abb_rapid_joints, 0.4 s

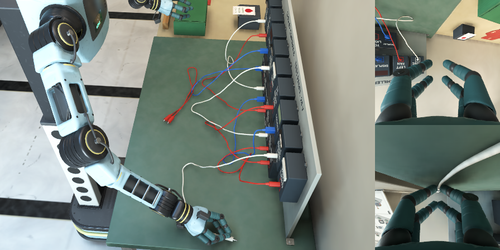R joints 32 55 -84 60 -62 -24 65, 535 -484 27, 83 -15 -53, 17 98 0, 2, tips 18 -7 131, 19 12 131, -19 6 130, -19 -6 130. L joints 7 99 -76 136 -45 -71 46, 356 422 228, 87 31 -38, -34 94 0, 18, tips 18 18 131, 19 -17 131, -19 -17 131, -19 17 131. Torso joints 900. Base. Camera 465 -967 1112, -5 64 -76, 100 8 0
T_ROB_R: MoveAbsJ [32.3,55.4,-84.5,59.6,-61.6,-23.8,64.6], vmax, fine, tool0;
T_ROB_R: g_MoveTo 2.5;
T_ROB_R: Set_thumb [18.4,-7.1,130.5];
T_ROB_R: Set_index [18.6,11.5,130.8];
T_ROB_R: Set_middle [-18.6,6.4,129.9];
T_ROB_R: Set_ring [-18.6,-5.7,129.9];
T_ROB_L: MoveAbsJ [7.2,99.3,-75.8,135.8,-44.7,-70.9,45.9], vmax, fine, tool0;
T_ROB_L: g_MoveTo 18.4;
T_ROB_L: Set_thumb [18.2,17.5,130.9];
T_ROB_L: Set_index [18.6,-17.1,130.9];
T_ROB_L: Set_middle [-18.6,-17.0,131.2];
T_ROB_L: Set_ring [-18.6,16.9,131.1];
Set_torso [899.9];
Set_base [0.0,0.0,0.0];

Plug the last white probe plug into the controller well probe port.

T_ROB_R: MoveAbsJ [35.1,65.8,-85.4,76.7,-45.1,-26.1,48.0], vmax, fine, tool0;
T_ROB_R: g_MoveTo 0.0;
T_ROB_R: Set_thumb [18.4,-5.4,129.7];
T_ROB_R: Set_index [18.6,5.0,128.7];
T_ROB_R: Set_middle [-18.6,4.4,128.9];
T_ROB_R: Set_ring [-18.6,-3.7,128.9];
T_ROB_L: MoveAbsJ [7.1,99.5,-76.0,135.9,-44.9,-71.0,46.1], vmax, fine, tool0;
T_ROB_L: g_MoveTo 19.3;
T_ROB_L: Set_thumb [18.2,17.7,131.0];
T_ROB_L: Set_index [18.6,-17.8,131.2];
T_ROB_L: Set_middle [-18.6,-16.9,131.5];
T_ROB_L: Set_ring [-18.6,16.8,130.7];
